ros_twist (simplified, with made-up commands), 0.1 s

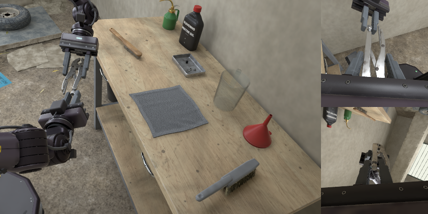R 428 190 1062, -34 93 -10, -86 -36 -37, 17. L 378 276 1068, 28 -80 -53, -95 -32 -1, 46. Camera 770 -289 1600, -13 72 -68, 93 33 17

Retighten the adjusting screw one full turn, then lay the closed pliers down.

right_twist: {linear: {x: -0.004, y: 0.001, z: -0.001}, angular: {x: 0.00, y: 0.00, z: 0.00}}
right_gripper: {position: 0.025}
left_twist: {linear: {x: -0.001, y: 0.000, z: -0.003}, angular: {x: 0.00, y: 0.00, z: 0.00}}
left_gripper: {position: 0.040}
